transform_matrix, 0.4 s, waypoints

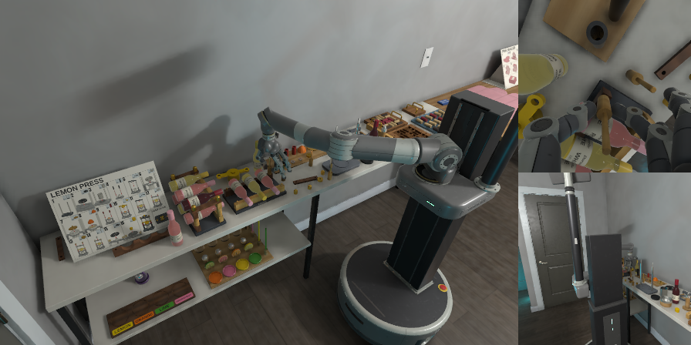R 486 -566 892, -2 4 -100, -51 86 4, 22, tips 0 -25 175, 30 96 176, 0 21 178, -30 94 176. Base. Camera 1191 566 1906, -39 -68 -62, -86 50 -1
matrix: -0.863 -0.505 -0.017 0.486 -0.506 0.862 0.035 -0.566 -0.003 0.039 -0.999 0.892; gripper: 0.022; thumb: 0.000 -0.025 0.175; index: 0.030 0.096 0.176; middle: 0.000 0.021 0.178; ring: -0.030 0.094 0.176
base: 0.000 0.000 0.000

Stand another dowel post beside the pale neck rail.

matrix: -0.863 -0.505 -0.016 0.487 -0.506 0.862 0.035 -0.566 -0.003 0.038 -0.999 0.892; gripper: 0.029; thumb: 0.000 -0.027 0.175; index: 0.030 0.116 0.164; middle: 0.000 0.026 0.178; ring: -0.030 0.113 0.167
